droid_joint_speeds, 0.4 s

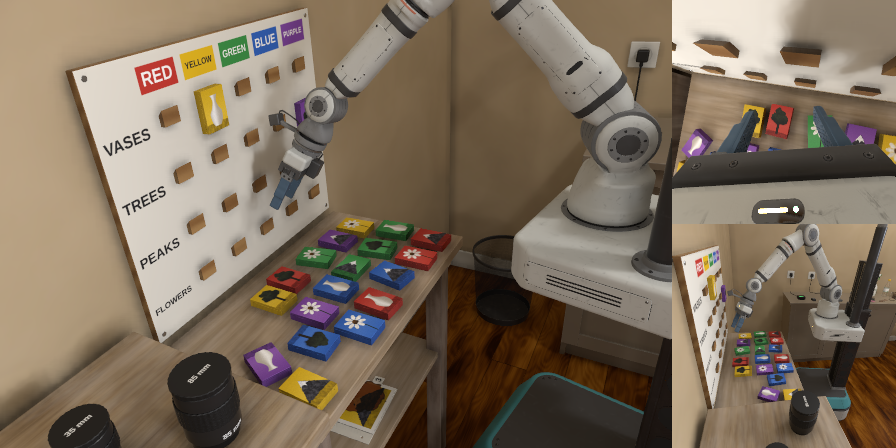R joints -31 34 100 20 16 -10, 611 359 952, 38 34 -86, 44 -89 -16, 72. Torso joints 500. Camera -200 1028 1436, 62 -63 -47, -74 -66 -9

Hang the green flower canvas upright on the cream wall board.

[0.09, 0.37, -0.43, -0.35, 0.74, 0.29, 0.34, 0.000]
